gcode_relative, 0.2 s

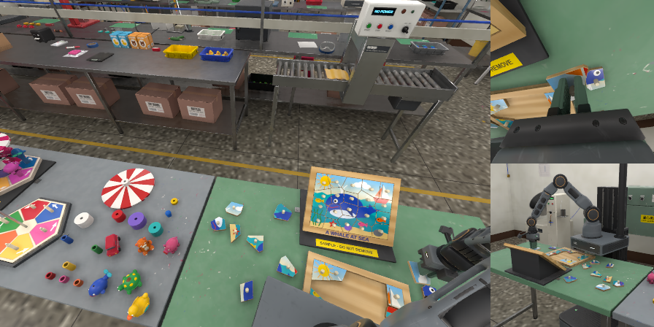R 401 -261 84, 1 0 -100, 5 -100 0, 11. Base. Camera 13 196 776, 63 26 -74, 38 -92 0

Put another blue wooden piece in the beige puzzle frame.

G91 G1 X-19.0 Y21.3 Z-0.2 A0.0 B0.0 C-15.7 S0.0
